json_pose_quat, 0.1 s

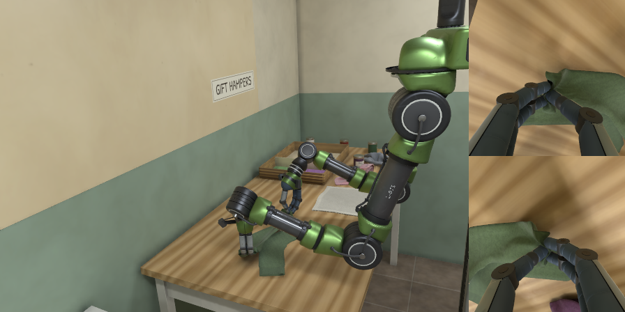R 540 -96 845, 6 11 -99, -47 -87 -13, 0, tips 0 -7 146, 12 5 147, -12 5 147. L 559 231 845, 6 -10 -99, 43 -89 12, 0, tips 0 7 146, 12 -4 147, -12 -5 147. Base. Camera 20 1164 1500, 49 -82 -29, -87 -49 -8
{"right": {"position": [0.540, -0.096, 0.845], "rotation": [0.062, -0.968, 0.244, -0.017], "gripper": 0.000, "thumb": [0.000, -0.007, 0.146], "index": [0.012, 0.005, 0.147], "middle": [-0.012, 0.005, 0.147]}, "left": {"position": [0.559, 0.231, 0.845], "rotation": [0.058, 0.973, 0.224, 0.017], "gripper": 0.000, "thumb": [0.000, 0.007, 0.146], "index": [0.012, -0.004, 0.147], "middle": [-0.012, -0.005, 0.147]}, "base": [0.000, 0.000, 0.000]}

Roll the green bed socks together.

{"right": {"position": [0.501, -0.097, 0.838], "rotation": [0.062, -0.968, 0.244, -0.015], "thumb": [0.000, 0.017, 0.132], "index": [0.012, -0.014, 0.137], "middle": [-0.012, -0.012, 0.138]}, "left": {"position": [0.522, 0.231, 0.837], "rotation": [0.057, 0.973, 0.224, 0.015], "thumb": [0.000, -0.015, 0.134], "index": [0.012, 0.012, 0.139], "middle": [-0.012, 0.012, 0.138]}}
